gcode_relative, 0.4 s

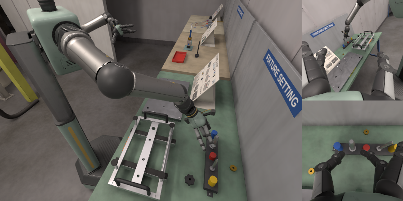R 465 -714 158, 43 -51 -75, -76 -65 1, 39, tips 0 -29 145, 23 102 129, 0 27 147, -23 103 129. L 440 89 429, -23 -96 -14, -87 27 -42, 126, tips 0 76 145, 23 -103 129, 0 -74 147, -23 -103 129. Base. Camera -30 -919 772, 43 62 -66, 81 -59 -2

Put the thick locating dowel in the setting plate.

T1 G91 G1 X23.3 Y-22.3 Z-41.0 A0.0 B0.0 C0.0 S37.5
T1 M100 (thumb) 0.0 1.8 -0.2
T1 M100 (middle) 0.0 -2.2 0.3
T2 G91 G1 X0.4 Y-0.1 Z-0.1
